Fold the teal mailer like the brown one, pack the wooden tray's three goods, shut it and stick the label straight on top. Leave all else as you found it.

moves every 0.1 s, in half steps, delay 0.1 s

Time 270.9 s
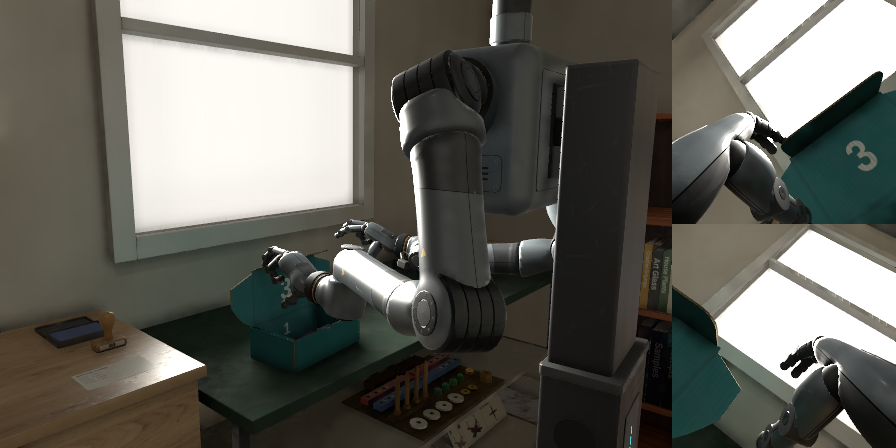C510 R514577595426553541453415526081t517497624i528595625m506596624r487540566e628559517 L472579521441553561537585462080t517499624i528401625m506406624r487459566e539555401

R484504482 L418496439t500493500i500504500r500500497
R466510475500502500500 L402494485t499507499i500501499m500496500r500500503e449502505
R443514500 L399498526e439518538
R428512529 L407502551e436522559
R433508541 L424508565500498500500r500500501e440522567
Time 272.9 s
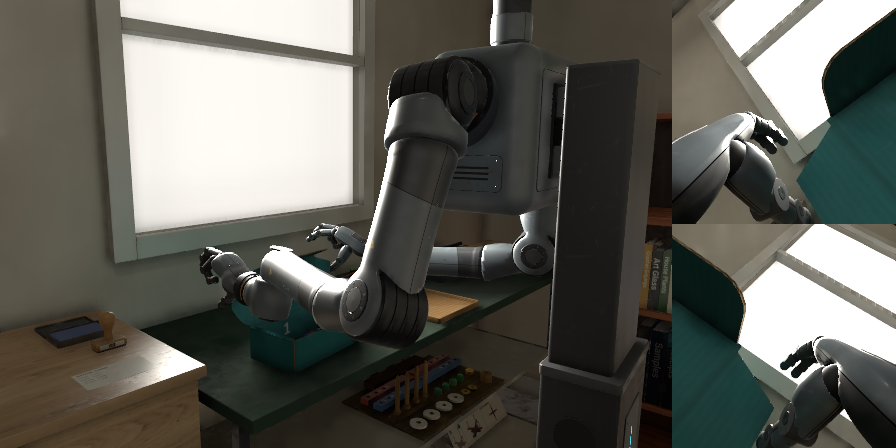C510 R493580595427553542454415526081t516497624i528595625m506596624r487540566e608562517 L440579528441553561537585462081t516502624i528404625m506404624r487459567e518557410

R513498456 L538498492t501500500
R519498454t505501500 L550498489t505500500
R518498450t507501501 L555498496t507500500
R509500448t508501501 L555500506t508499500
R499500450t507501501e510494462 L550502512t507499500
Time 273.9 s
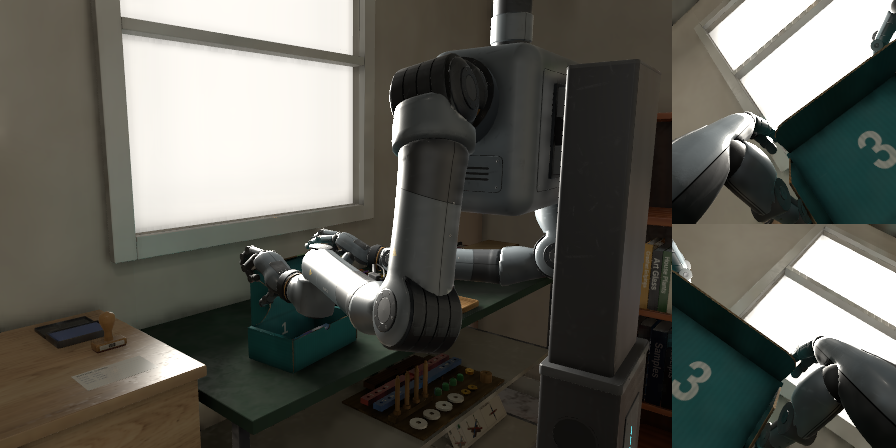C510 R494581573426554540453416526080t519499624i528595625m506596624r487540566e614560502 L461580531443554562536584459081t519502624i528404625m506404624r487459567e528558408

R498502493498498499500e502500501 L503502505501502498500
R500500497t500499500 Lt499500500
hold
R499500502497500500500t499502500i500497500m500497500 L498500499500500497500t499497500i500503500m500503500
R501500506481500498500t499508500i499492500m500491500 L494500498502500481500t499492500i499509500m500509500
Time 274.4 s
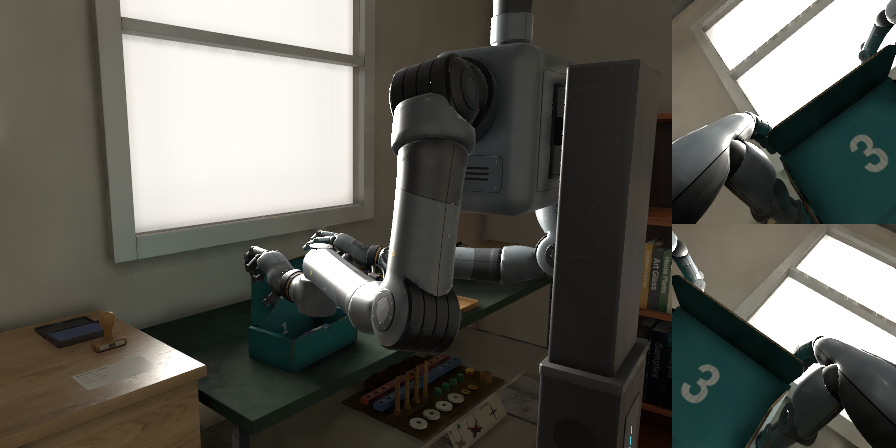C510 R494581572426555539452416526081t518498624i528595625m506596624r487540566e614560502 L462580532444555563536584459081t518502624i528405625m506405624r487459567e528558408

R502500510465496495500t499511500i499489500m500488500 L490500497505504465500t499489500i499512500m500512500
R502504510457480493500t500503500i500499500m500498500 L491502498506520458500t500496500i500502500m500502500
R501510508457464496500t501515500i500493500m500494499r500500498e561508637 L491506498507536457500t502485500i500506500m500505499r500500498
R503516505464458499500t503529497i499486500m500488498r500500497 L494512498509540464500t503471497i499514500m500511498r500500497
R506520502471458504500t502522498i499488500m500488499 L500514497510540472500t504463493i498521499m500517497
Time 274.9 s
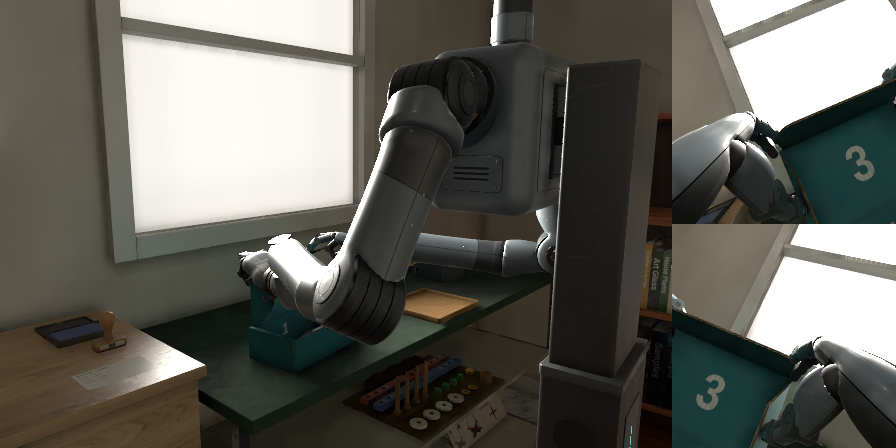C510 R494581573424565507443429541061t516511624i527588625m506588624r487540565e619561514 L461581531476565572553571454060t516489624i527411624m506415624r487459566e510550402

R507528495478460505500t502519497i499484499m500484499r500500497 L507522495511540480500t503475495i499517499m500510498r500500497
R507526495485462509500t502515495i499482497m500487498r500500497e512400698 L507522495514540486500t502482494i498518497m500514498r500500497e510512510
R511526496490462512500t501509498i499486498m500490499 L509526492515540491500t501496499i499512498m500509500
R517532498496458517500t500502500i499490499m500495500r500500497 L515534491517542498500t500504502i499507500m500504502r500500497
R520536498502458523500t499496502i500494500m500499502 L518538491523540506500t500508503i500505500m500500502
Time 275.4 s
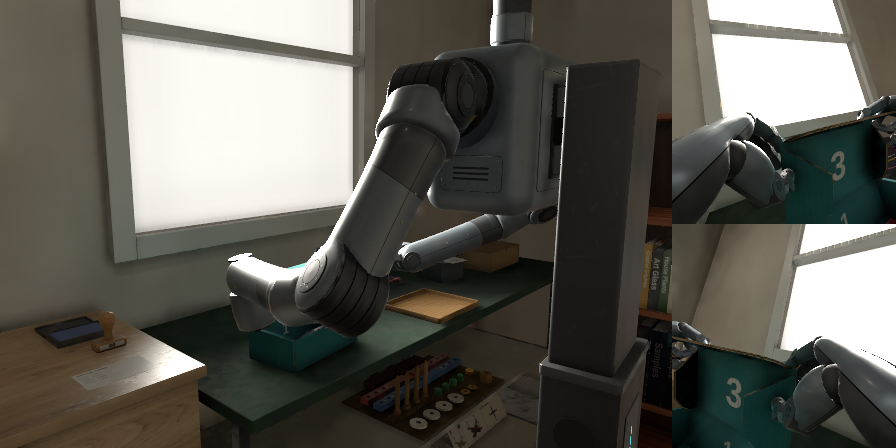C510 R496587569424556468436429530018t518534620i526571624m506567622r487540561e626541566 L464586529513557581543570444011t518460619i526431624m506435622r487459562e505548402

R516538493510466526500t499495502r500501497 L518540491524532515500t500508503i500503500r500500497
R513536487514476527500t499495501i500498500 L518538491524522522500t500505502i500503500r500499498
R511530486518478525500t499497501r500502500 L516534493520518524500t500504501m500500501
R510522488522478510500t499497501r500501502 L510526490505520522500i500502500r500499501
R511512496529476480500r500500503 L499514486473524524500t500503501m500499501r500500503e448470476
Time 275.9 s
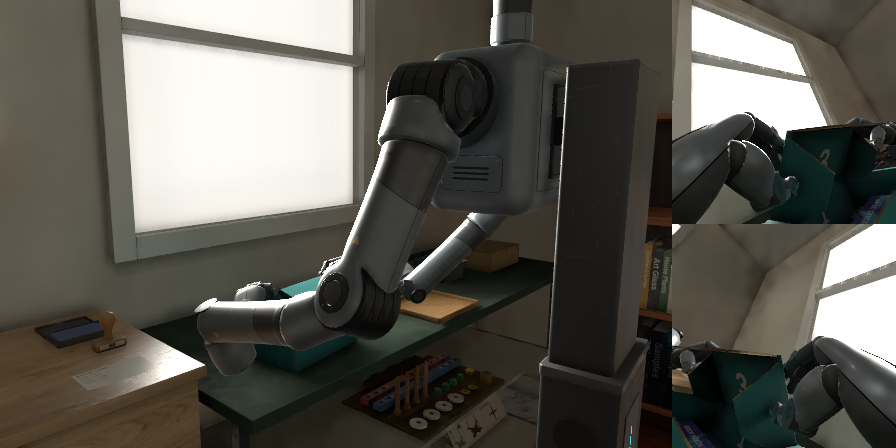C510 R501596568424546454447415502023t516528623i526569624m506567624r487542559e610537575 L468595526528545585514586450021t517470622i526431625m506434624r487458558e508556417

R512506504533476460500t501498500r500499503 L491508485450522524500e429450448
R513508506525484466500t501499500r500499503 L494508488461516517500t500502501r500501503e445456463
R510516500514492480500t501497501i500500501m500503501r500499506 L499514489480508509500t500505501i500499500m500495501r500501505
R506522499t500492501i501506501m500508501 L501522493t500511500i501493499m500490500r500501505
R503518500501498498500t500487501i501512500m500513501 L501518498496500502500t500515500i501487499m500485500
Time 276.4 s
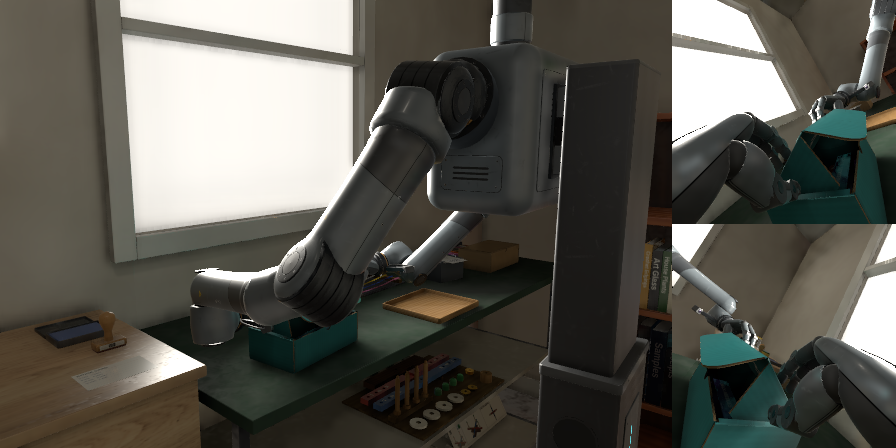C510 R504600569444570456430431480028t517525623i526571625m506568624r487540565e611527582 L467599523530570565496569428029t517475624i526428625m506431625r487460564e497548410

Rt500486500i501515499m500514500 Lt500513500i501486499m500487500r500500502
Ri501513499 Li501488500m500492500
Ri501509499 L500500500m500497500
R501500498i500504499m500501500
Ri500501500 L501500498i500501500
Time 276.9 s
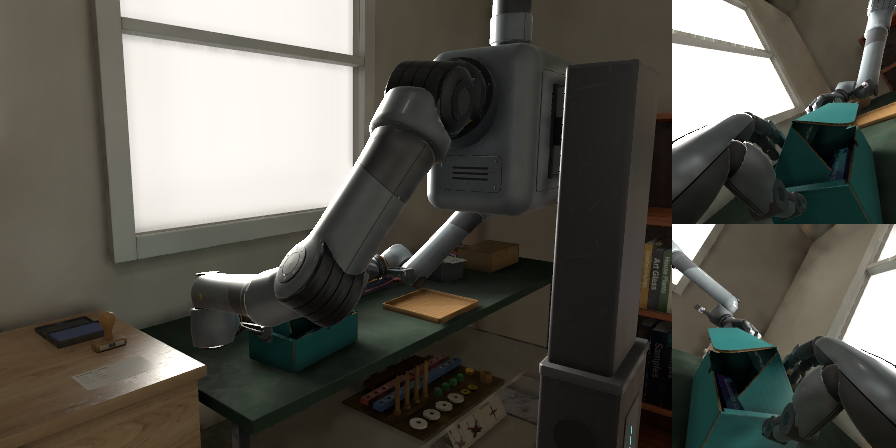C510 R504601569444570456430431480060t517510624i527589624m506583625r487540567e609528582 L467601523529570565496568427059t517489624i527410624m506417625r487460567e497548411

R500502497i500495501 L501504498i500503500
R500504497i499493501 Li500504500
Ri499493501 Li500505500
Ri499493500 Li499506501
L498500499
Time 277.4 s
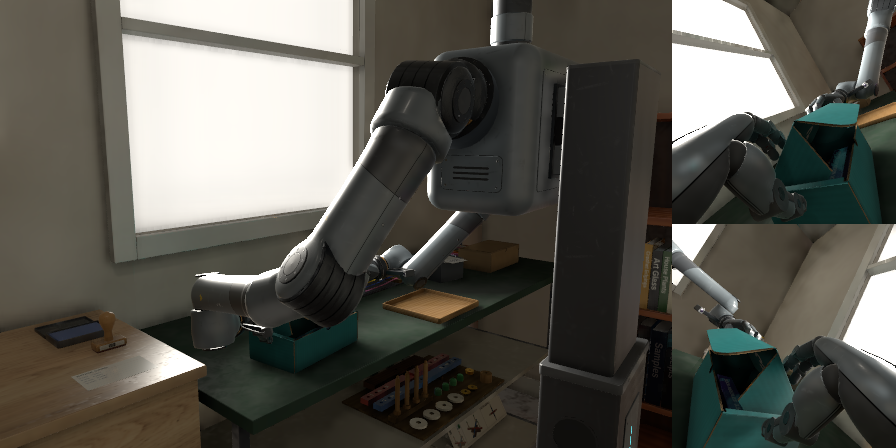C510 R504602568444570455430431480059t517510624i527586625m506583625r487540567e609528581 L467601522529570565496569427059t517490624i527412624m506417625r487460567e498548411

Ri499494500 Li499506500
Ri499494500
R502488501502506494500t500495500i500501500m500506500 Li500505500
R499462502504516485500t500489500i501509500m500512500
R503442497505526475500t500484500i501516500m500516500 Li500504500
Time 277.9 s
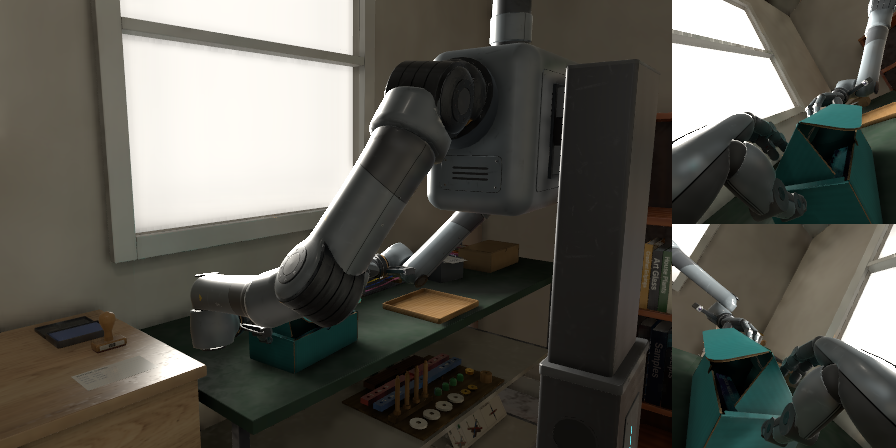C510 R504600569445572458427434481061t517507624i527584625m506586625r487540567e611527582 L467601522530570565496568427057t517490624i527416625m506417625r487460567e498548411

R511438486505534465500t500486499i502516500m500514500
R516444471507540459500
R513450459508542458500
R507458454508542458500e544566440
R498466452508542458500e498568452
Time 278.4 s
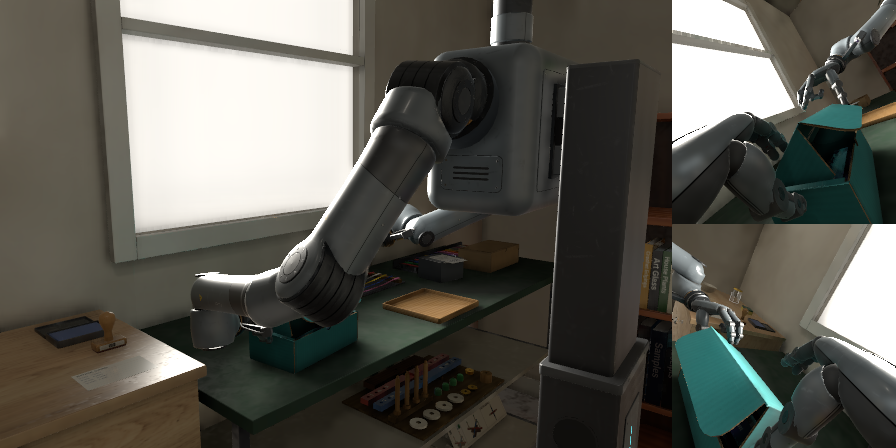C510 R508586563463591479407464507094t517492623i529602625m506603625r487540567e631525577 L467601522530570565496569427056t517490624i527417625m506417625r487460567e498548411

R481478441508544455500e447570467
R462494423508548452500e390580470
R450504413509546454500e354578464
R446512417509538461500e350560456
R452518435507526472500e381534460 Li500502500
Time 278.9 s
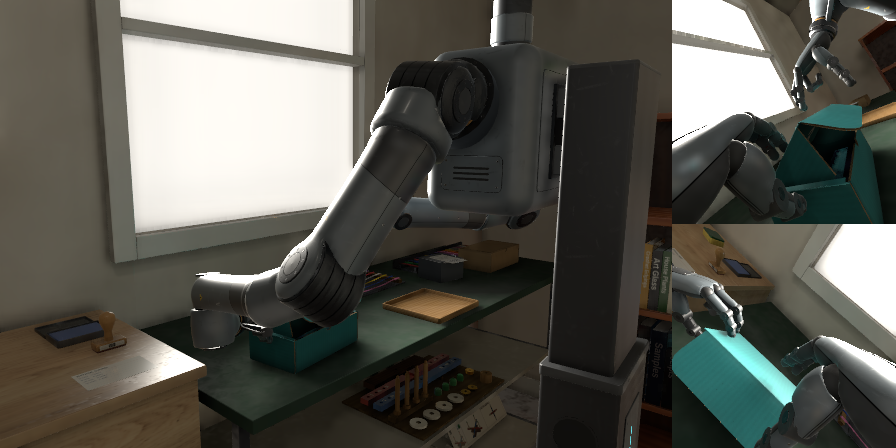C510 R500584544501600495412504548094t517491623i529602625m506603625r487540567e606547564 L467601522529570565496569427056t517490624i527417625m506417625r487460567e498548410

R468528464
R483534486503502497500 L498496506496502502500
R493534497 L489482517487508510500
R496526499 L474470535474516520500
R497514500 L457470566458524530500
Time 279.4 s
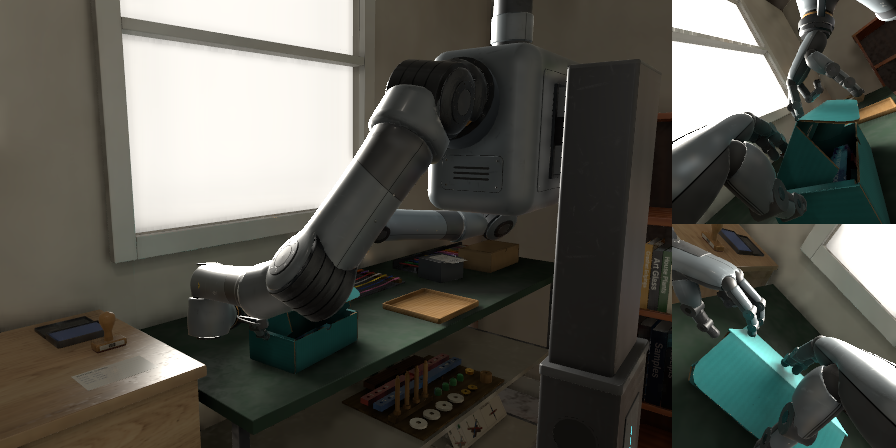C510 R496591539507600497415507552095t517491623i529602625m506603625r487540567e597549560 L465599524528576558490563423056t517490624i527419625m506417625r487460567e495546411

L457484597444530537500i500499500
L482510627436534544500i500498500
L517536632442530543500
L544556605461520533500
L553564561478510518500i500499500
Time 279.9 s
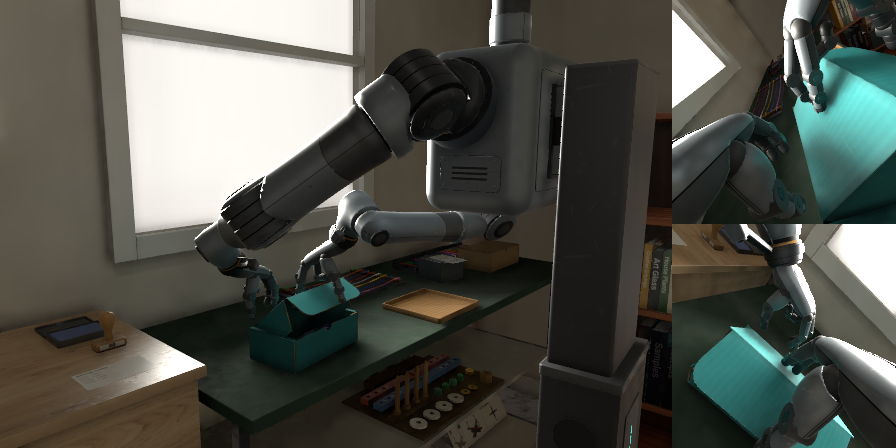C510 R495592539507600497415507552095t517491623i529603624m506603625r487540567e597550560 L462605553505600506453507412056t517490624i527418625m506417625r487460567e476530451

Ri500498500 L540554520
L519534495500502503500
L508518493
hold
Ri500499501
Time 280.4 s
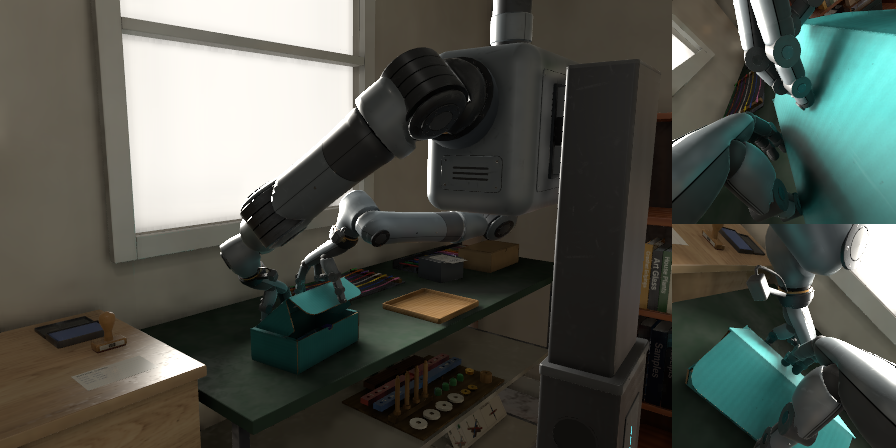C510 R495592539507600497415507552095t517491623i529602624m506603625r487540567e597550560 L467613555501600502450502413057t517490624i527417625m506417625r487460567e479532457

hold
hold
L500500497
R500500497 L501498496
hold
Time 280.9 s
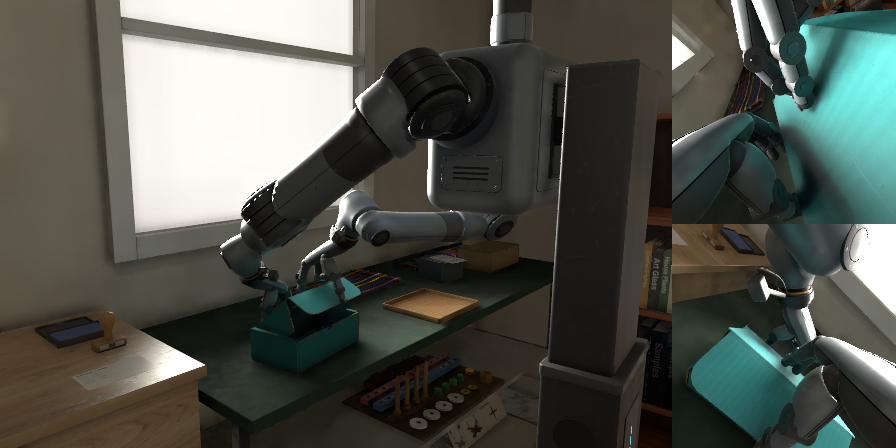C510 R495592539507600497415507552095t517491623i529602625m506603625r487540567e597550560 L467613554501600502451502413057t517490624i527417625m506417625r487460567e479533456

Ri500498500
hold
hold
Rt500501501
R500506500502496507500t500509501m500494500 L501500498500498500500
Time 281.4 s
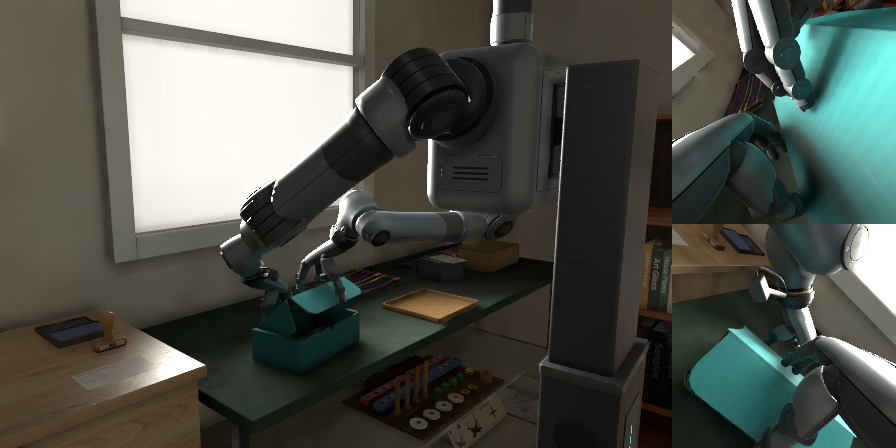C510 R495592538507600497415507552094t517491623i529601625m506603625r487540567e597550560 L467613554501600502450502413057t517490624i527417625m506417625r487460567e479533456

R502510501506492515500t500514501m500489500 L504500495498496499500
R502512501507494516500t500511500m500489499 L507500495498494499500
R499510502506496515500t500503501i500495501m500499500 L505502497
R496508502506496512500t500500501i500496501m500499501r500500499 L503502497500498500500
R496506502504496511500t500506500i499492500m500495500r500500498
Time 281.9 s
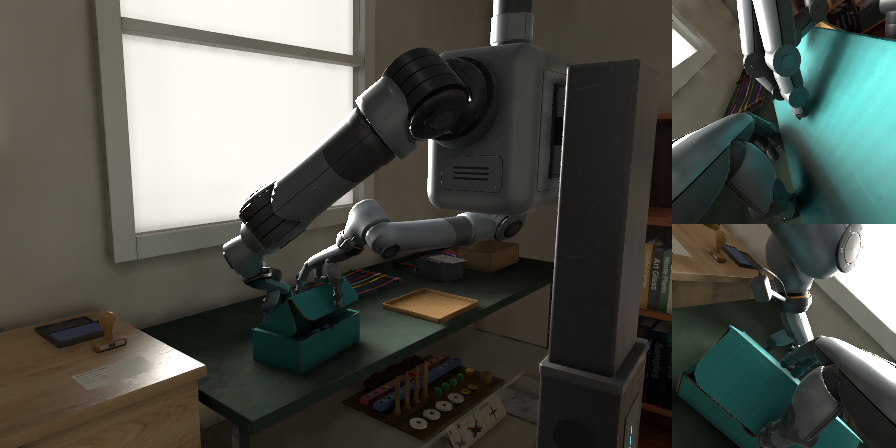C510 R495594539494600502413494548080t517501624i528598625m506596624r487540566e602550560 L468613554502600501453502412056t517490624i527417625m506417625r487460567e479533454

R495504503502496510500m500495500
R495504506502496507500t500507500
R495504506502496507500t500506500i500497500m500498500r500500499 L500500500
R493504505502496507500t500506500i500496500m500498500
R493504505502496507500m500498500
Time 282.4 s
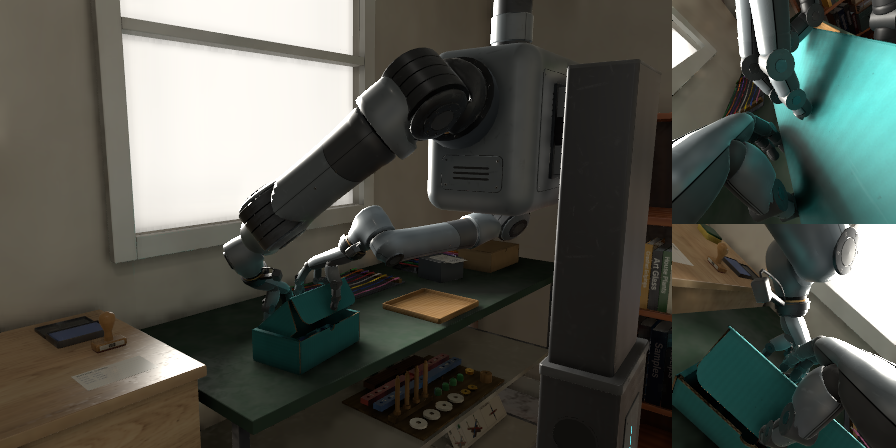C510 R493594540487599505412486545070t517504624i528591625m506591625r487540563e605550560 L468613553502600501453502412056t516489624i527417625m506417625r487460567e479533454

R493504505502494510500t500506500i500497500m500498500
R494504508502494510500t500507500i500498500m500497500
R495504506501496506500i500498500
Rt500507500i500498500m500497500
Rt500507500i500498500 Lt502501500
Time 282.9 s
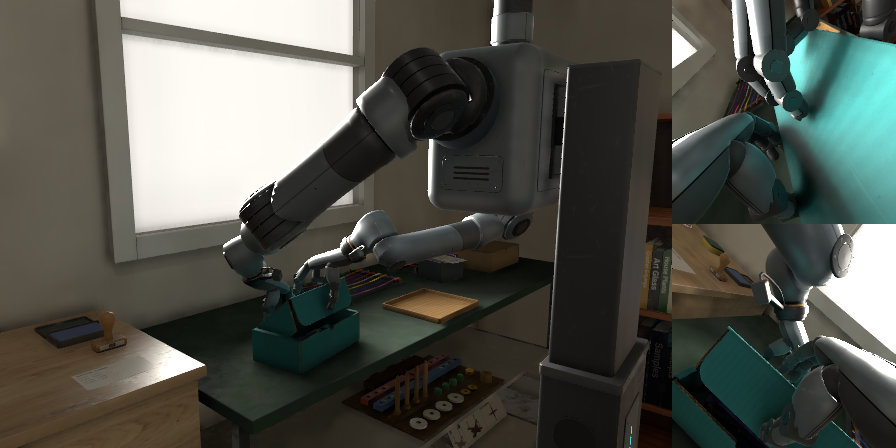C510 R492595541481598506411480541064t517507624i527587625m506587625r487540562e607549561 L468613553502600501453502412056t516489624i527417625m506417625r487460567e479533454

R500500500t500507500i500498500m500498500
Rt500508500i500498500m500498500
Ri500498500m500498500
Rt500507500i500498500m500498500
Rt500507500i500498500
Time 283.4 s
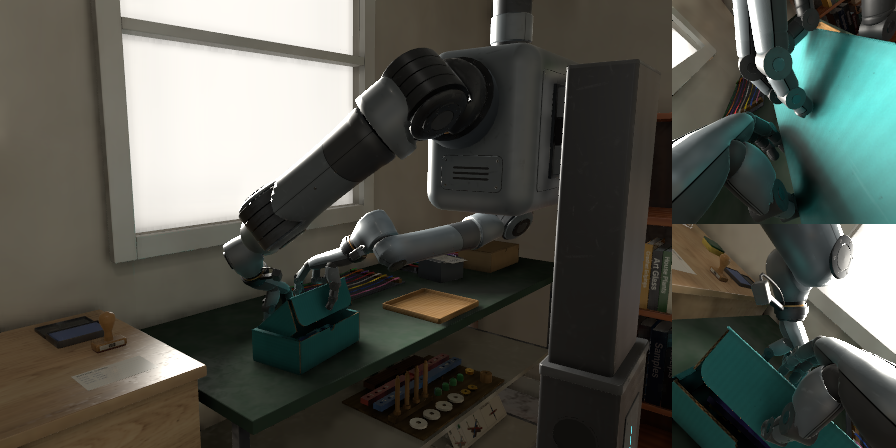C510 R492594541481598506411480541058t517509624i527584625m506584625r487540563e607549561 L468613553502600501453502412057t517490624i527417625m506417625r487460567e479533454

R497502503t500507500i500498500m500498500
R496506505502498504500t500508500i500498500
R494508508502496507500i500498500 L500502500
R494506508501494508500t500508499m500498499
R494504508501494508500i500498500
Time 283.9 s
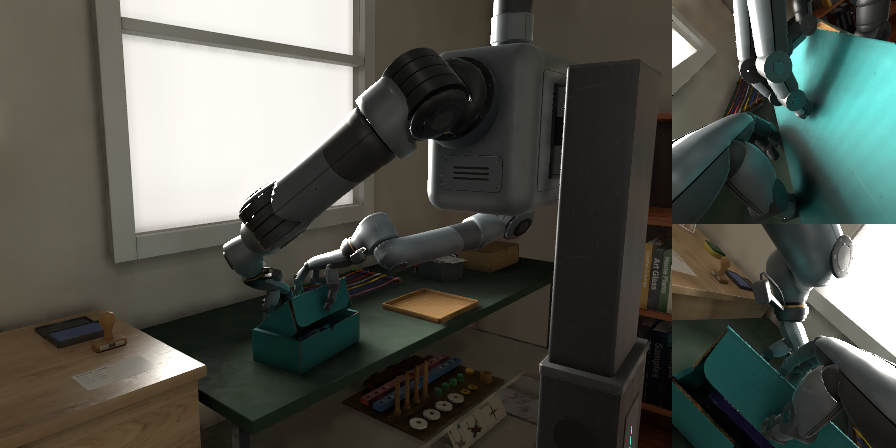C510 R491595541478597506411477539054t517512624i527582625m506582625r487541563e608549561 L468613553502600501453502412057t517490624i527417625m506417625r487460567e479533454

R496502505501496506500t500507499i500498500m500498500r500500501
Rt500507499i500498499m500498500 Lt501500499
Rt500509499i500497499m500497500
Rt500510499i500496500m500496500
Rt500511499i500496500m500496500r500500499
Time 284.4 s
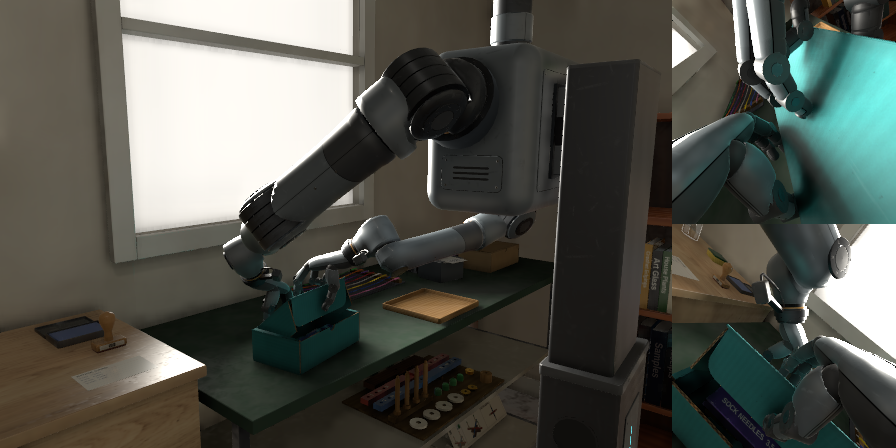C510 R491595542475597506410474536047t518515623i526579624m506578624r487541563e609549561 L468613554502600501453502412056t517489623i527417625m506417625r487460567e479533454

Rt500511499i500496500 L500500500
Rt500511499i500495500m500497500 Lt501502501
Ri500495500r500500499
Rt500510499m500497500r500500498
Ri500494499m500497499r500500497
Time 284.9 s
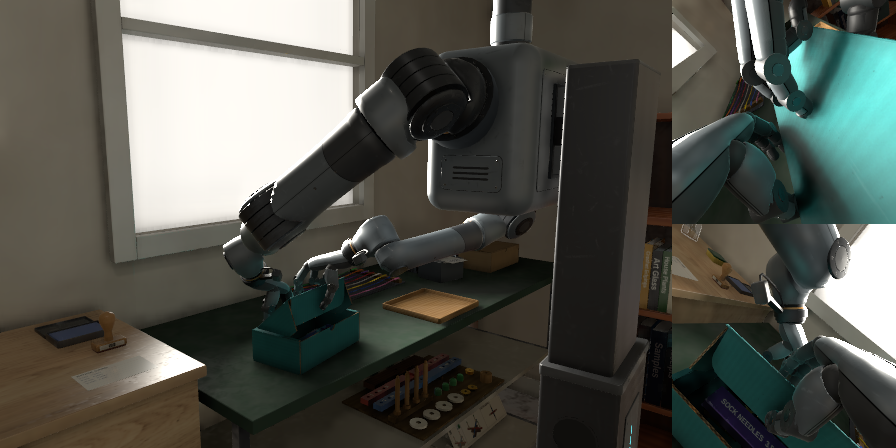C510 R490595542474596506411474536040t517519624i526577625m506575624r487541562e609549561 L468613554502600501453502412057t517490623i527417625m506417625r487460567e479533454

Rt501507499i500495499
Rt501505500i500497500m500499500r500501498
Rt501503499i500498500
R509506495501498506500t501502499m500501500r500500501
R520514488503496513500t501502500i500498500r500499502
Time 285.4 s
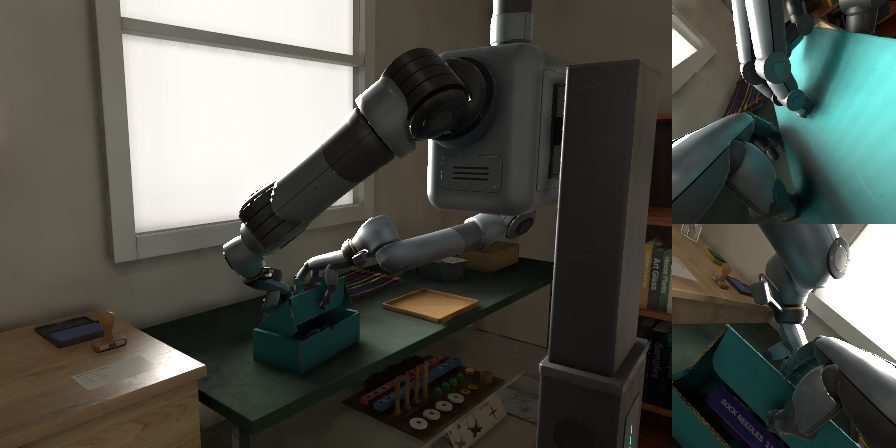C510 R490595542473596506411473536040t517519624i526577625m506575624r487542559e609549561 L468613554502600501453502412057t517491624i527417625m506417625r487460567e479533454

R524518486t501502500r500499503 Lt500499500
R520518488t500503500r500499503 L500498500502500501500t499499500
R514520489499502492500i500497500r500499503
R512522489497502485500
R512526489496500486500t500506499i500495499m500496500
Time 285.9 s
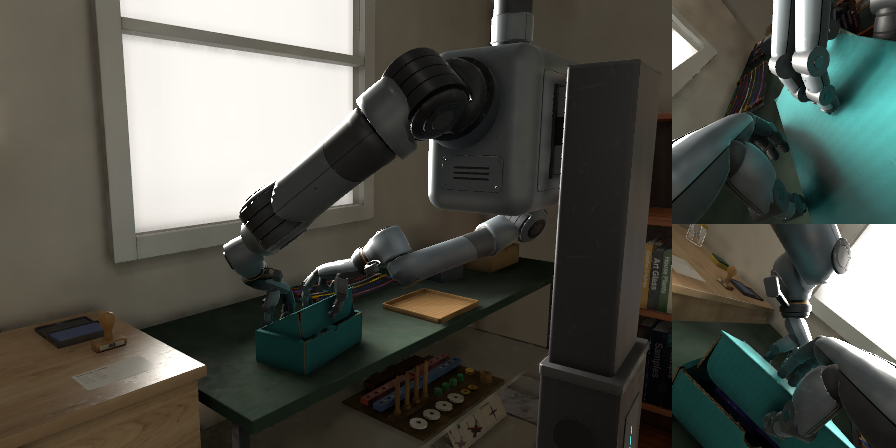C510 R495599539472596507411471536047t518516624i527580625m506579624r487540563e614551558 L468613553501600502453502412057t517490624i527417625m506417625r487460567e479533454

R514530489t500510498i499493499m500494499r500501499
R512532489r500501498e504502495
R509532492m500492499e501502496
R505530494t500511499r500500498e499504494
R503528497t499512499i499493500m500490499r500500498e497504495
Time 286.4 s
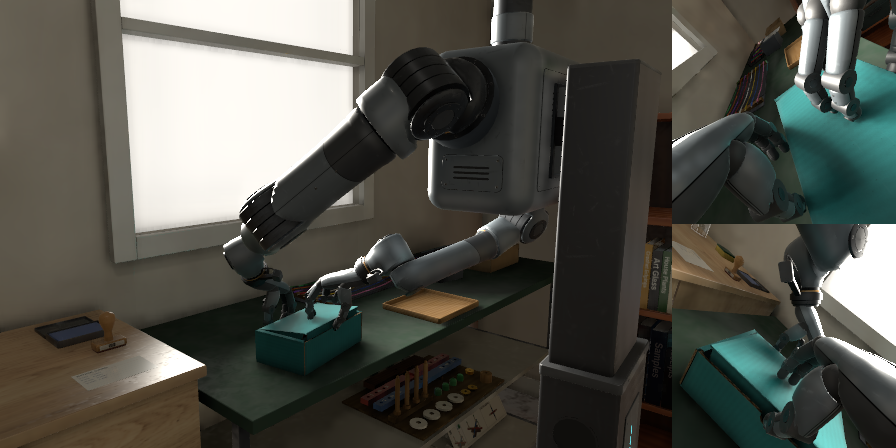C510 R498605537474596506411473536046t518517623i526578625m506582625r487541561e615551556 L469613553501600502453502412057t517490624i527417625m506417625r487460567e479533454

R503530497t499513499e497504497
R501528498t499513498i499493499m500489499r500501498
Rt499513498i499492499r500501498
Rt499511498i499493499m500490499r500501498
Rt499510498i500494499m500491499r500501498
R502522501498496493500t499509499
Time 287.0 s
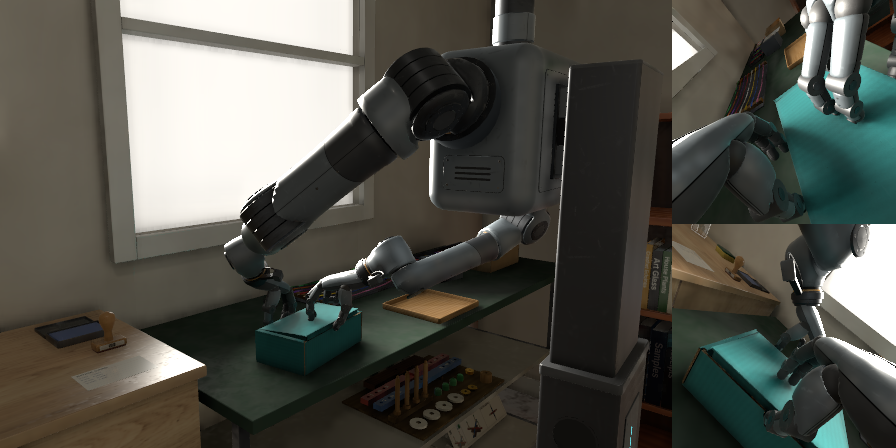C510 R498605537474596506411473536045t518518624i526578625m506581624r487542558e615552556 L469612553501600502453502412057t517490624i527417625m506417625r487460567e479533454

R503516500496494489500i500495499
R507514498
R514514496i500494500 L499502502
R515522494
R511524496498498496500t499506499i500498500m500493500
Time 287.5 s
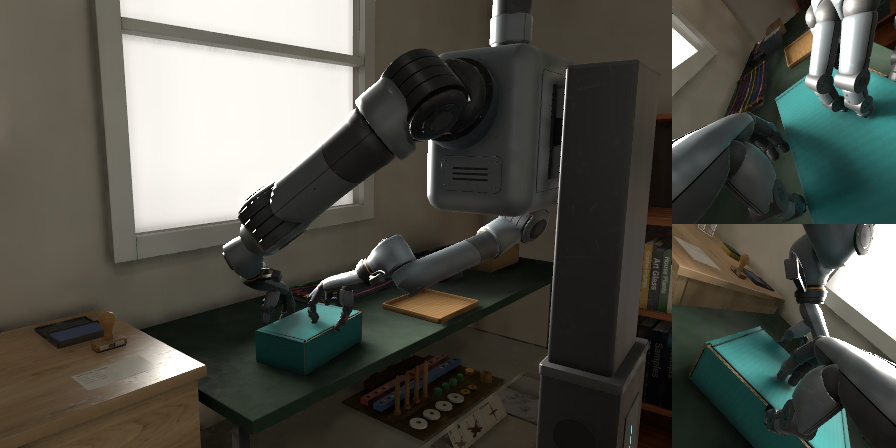C510 R500607536477597505409477534036t518523623i526573624m506577624r486543557e616551557 L468613553501600502454502411057t517490624i527417625m506417625r487460567e479533454

R507526498r500499501
R504532498t499501500m500496500r500499502
R503534500t499499500r500499503
Ri500500501r500499503
Rt499495501i500502501m500498501r500499503
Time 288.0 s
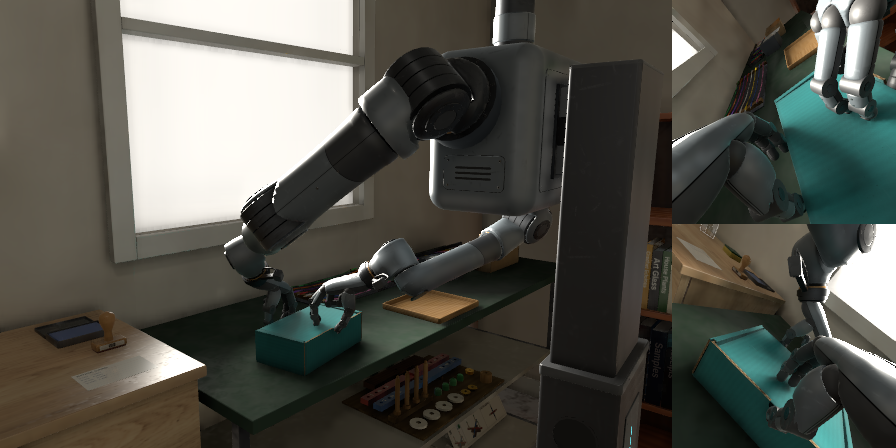C510 R500607536475597506409475534036t518523623i526574624m506578624r487542559e616551556 L469612553501600502453502412057t517490624i527417625m506417625r487460567e479533454

Rr500499503
R503532500t499500500i500499500m500495501r500499503 L496500502t500498500i500502500m500502500
R504516498t500507499i500498500m500493500 L487478503t500493500i499507500m500507500
R507498498t500508499i500497500r500500501 L477450502t500488500i499512500m500512500
R510476500t500505499 L469428493t500489500i499512500m500512500
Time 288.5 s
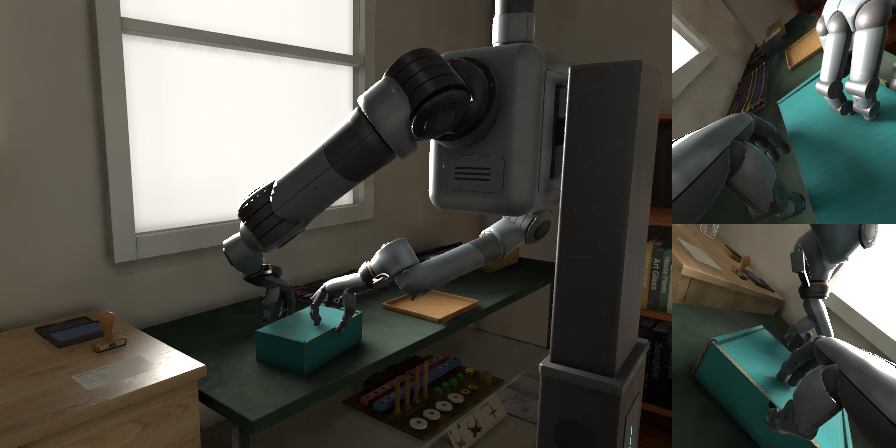C510 R500607536476597505409475534037t517523623i526573625m506579624r487540563e616551556 L467609554501600502453502412049t517486624i526421625m506421625r487460567e478533453

R513454506t500504499m500494499e507480526 L466418478t500490500i500505500m500506500
R522444518t500504499i500497499m500496499e518470532 L464412455t500497500i500505500m500505500
R532446531t500496501i500499500m500501501r500500503e532466534 L464414437t500497500
R525464526t500497501m500501501e527474524 L476446450t500498499m500503499
Rt501510498i500495499m500495499r500500501 Lt501490498i500505499m500506498r500500498
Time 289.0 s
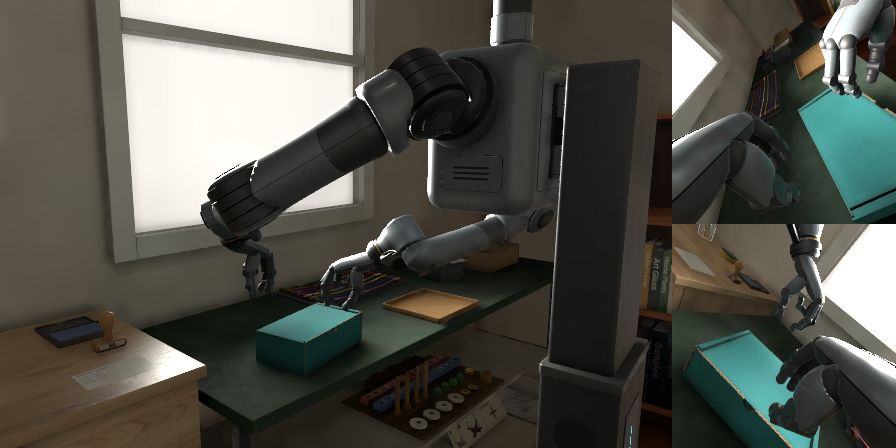C510 R506595541478597504408478534027t517527623i526570624m506571624r487540565e621546563 L458587543500600502454502411027t517476624i525432625m506432625r487460567e470524440

Rt500499500i500499500m500498500r500500501 Lt500499500i500499500m500500499r500501500
Rt500503500i500499500m500498500 L500502503i500499500m500499500r500500501
Rt499493501 Lm500497501r500500501
Rm500500501
R503494503 L501496496
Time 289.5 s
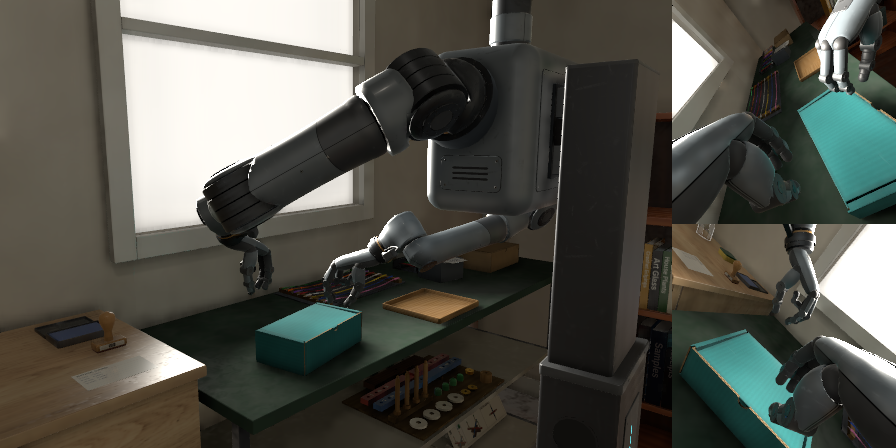C510 R507595541478598504408478534025t517527623i525568624m506569624r487540567e622544564 L458587542501600502453502412025t517474624i525432624m506432624r487460567e469523438

R515466520500500503500 L505478478500496500500
R530438542502498507500 L509460461500490500500
R537430569502490507500 L516452451499474502500
R539436588501482506500e558392562 L524454448499458502500
R539438604501474506500 L529458451497444500500
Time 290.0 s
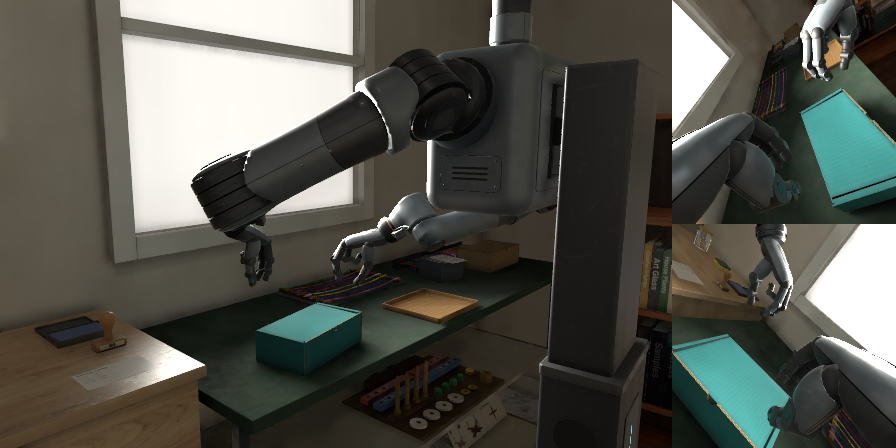C510 R514581555474596503407474527027t517525623i525568624m506569625r487540567e634528574 L461577532500600501471501404025t517474624i525432624m506432624r487460567e469520422

R538438616502470507500 L529462454498434499500
R535440619501468508500 L531466456498428499500
R532446613501468508500 L530470457498426499500
R528450605501470508500 L526474462500430500500
R522458590501474506500 L521480471500438500500
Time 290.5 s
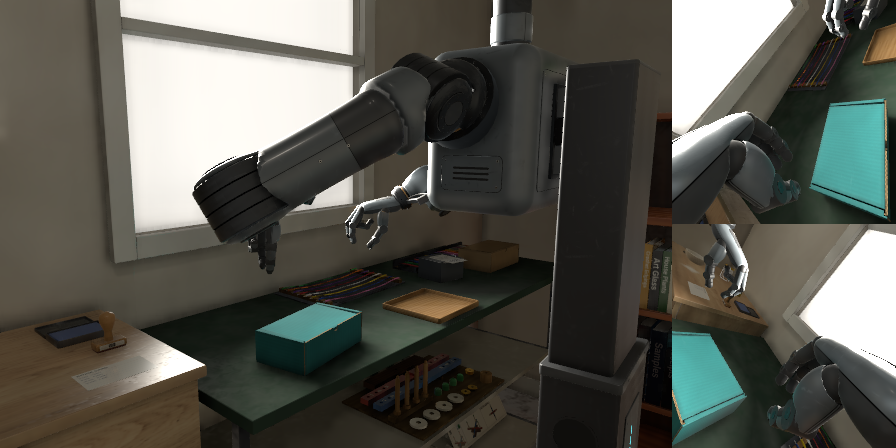C510 R522567582467594497405467501027t517525623i525568624m506569625r487540567e641498582 L469568521500600500528500404025t517474624i525432624m506432624r487460567e474521408

R517470568501480506500 L514488480497454500500
R512480546500488503500 L507494488497470500500
R506492521500494500500 L505500494498484499500
hold
hold
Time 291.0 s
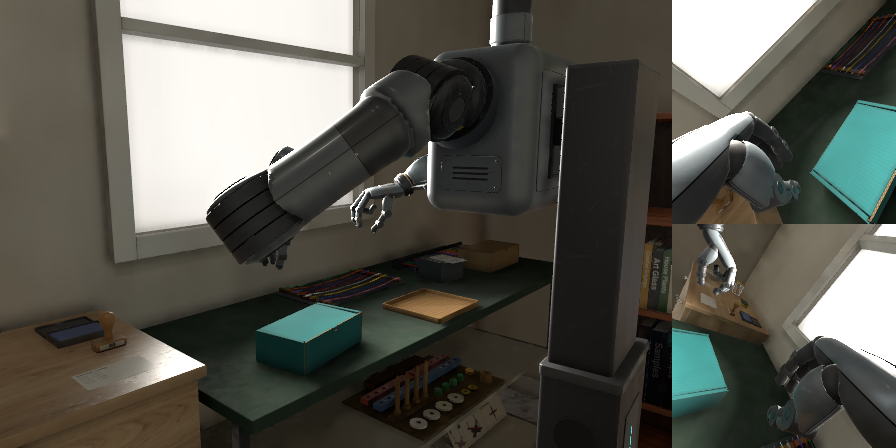C510 R525561596465593492407464488027t517525623i525568624m506569625r487540567e638482584 L472566517500600500557500418025t517474624i525432624m506432624r487460567e478527407

hold
hold
L500500500
R499500502
R497500500
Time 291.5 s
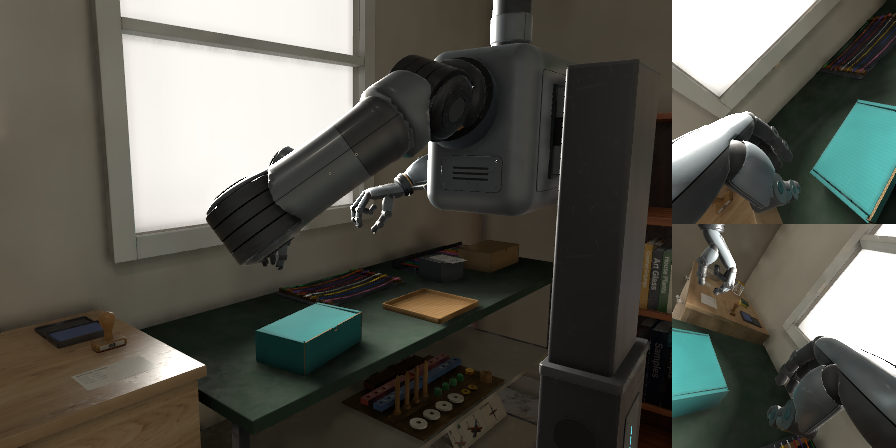C510 R525561595465593492407465488027t517525623i525568624m506569625r487540567e638483584 L472566517500600500556499417025t517474624i525432624m506432624r487460567e478527407

hold
hold
hold
R500504500 L500504500
R500518500e503522500 L500516500e502518501
R500534500e503538500 L500534500e502536501
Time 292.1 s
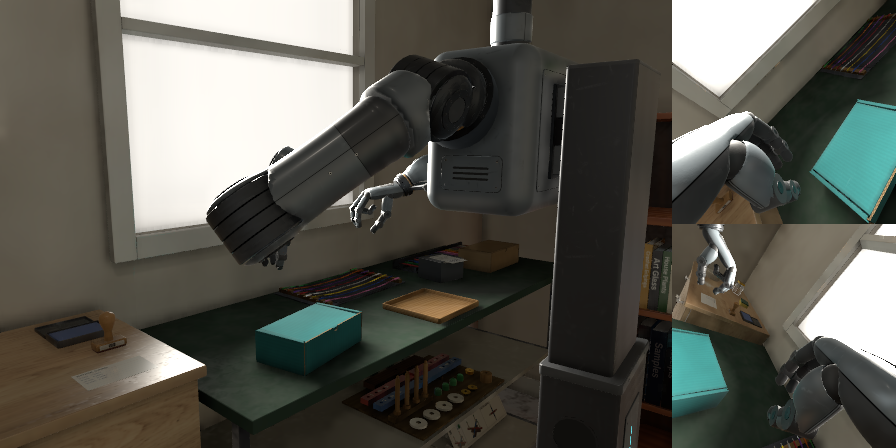C510 R524562595465593492407464488027t517525623i525568624m506569625r487540567e638485584 L472566517500600500556499417025t517474624i525432624m506432624r487460567e478529407

R500548500e500546500 L500548500e500544500
R500552500e499548502 L500552500e503546500
R500546500e500546500 L498546499e502544501
R501542498e500544500 L500542500e500542500
R501536498e501538498 L500536500e499538502
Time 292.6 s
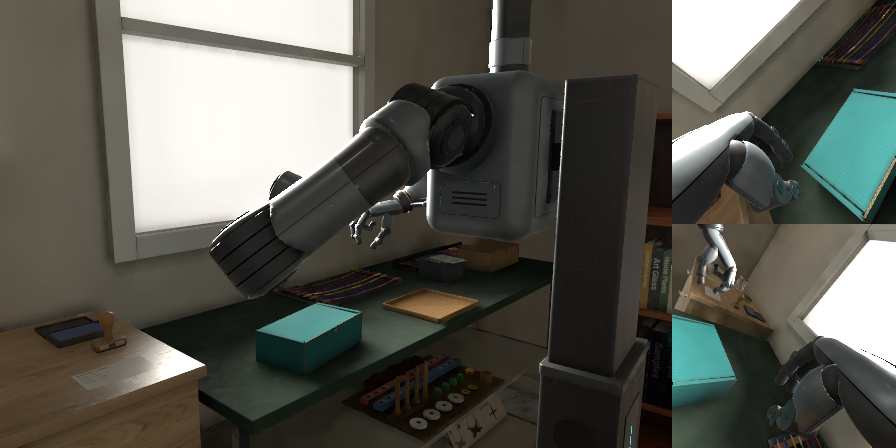C510 R524573595465593492407465489027t517525623i525568624m506569625r487540567e638495584 L472578517501600499556499417025t517474624i525432624m506432624r487460567e479539407

R500524500e501528498 L501524498e496532502
hold
hold
hold
R501500498
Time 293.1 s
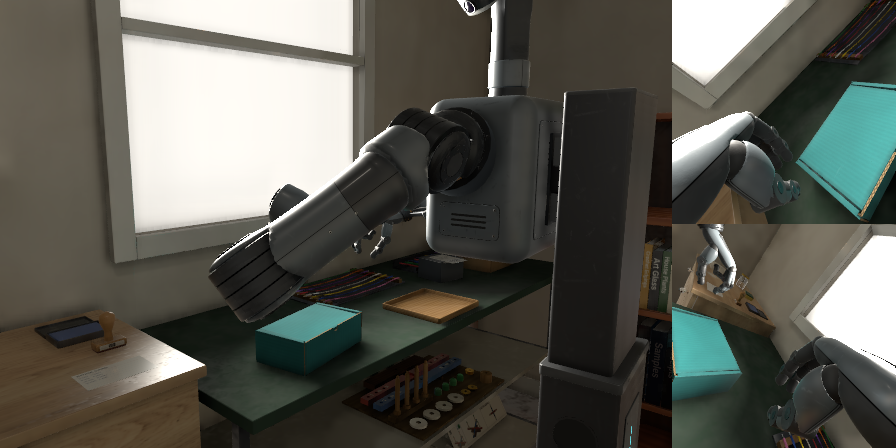C510 R524579595465593492407464488027t517525623i525568624m506569625r487540567e638501584 L472583517500600499557499418025t517474624i525432624m506432624r487460567e478545407

hold
hold
R497502503504498501500
R498504506512492504500
R497506510521488506500
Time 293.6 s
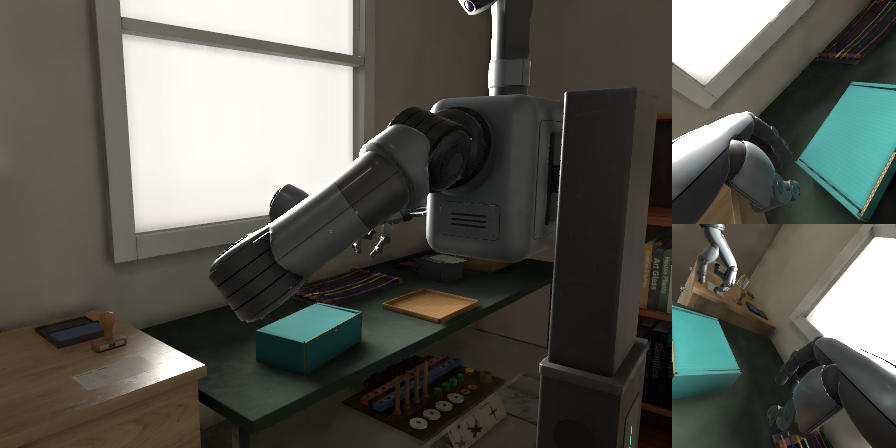C510 R524579596465593494408464486027t517525623i525568624m506569625r487540567e638501584 L472583517500600500556499417025t517474624i525432624m506432624r487460567e478545407

R495508516529484506500
R494508523539480509500e503526500
R496508533547476512500e507534498
R500510541552474512500e509542492
R505508551560474512500
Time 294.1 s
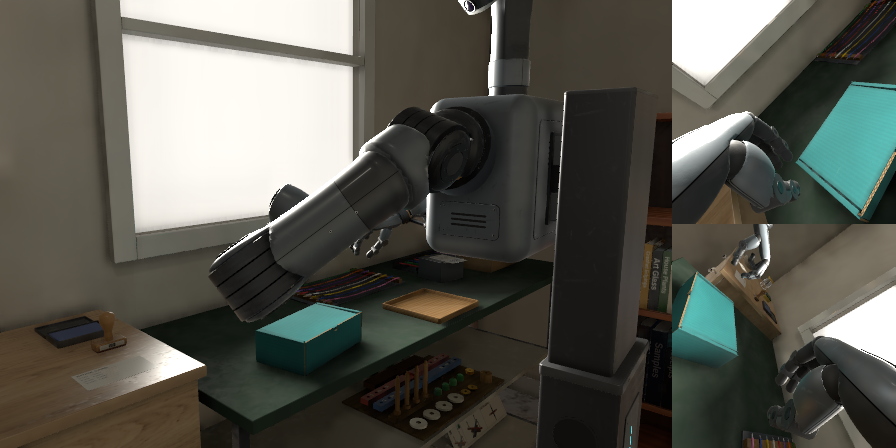C510 R523581605454586522418468453027t517525623i525568624m506569625r487540567e639509584 L472583517500600500556499417025t517474624i525432624m506432624r487460567e478544407

R513510560568476511500
R523508570572478510500
R538508583577480506500e527550476
R558508591581482502500e534554468 L500500500
R581510597583486496500
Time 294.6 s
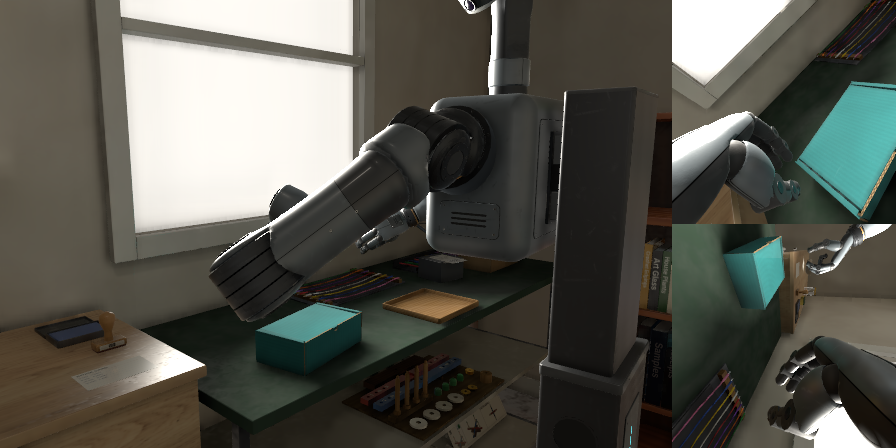C510 R531582627440553560432506427027t517525623i525568624m506569625r487540567e646521578 L472583517501600499557499418025t517474624i525432624m506432624r487460567e478545407

R603508602584490488500
R624508601582492482500
R643506593578494473500
R659504583575496465500
R673502573568498460500
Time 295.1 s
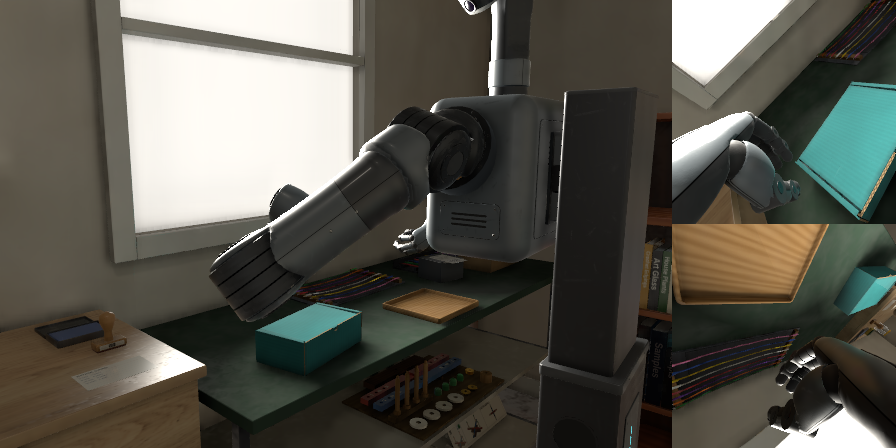C510 R566582653439511579447568449027t517525623i525568624m506569625r487540567e659528565 L472583517501600500556499417025t517474624i525432624m506432624r487460567e478545407

R675498560561498457500
R671494543552500455500
R661492530545500457500
R643490521537498461500
R624488513529500464500
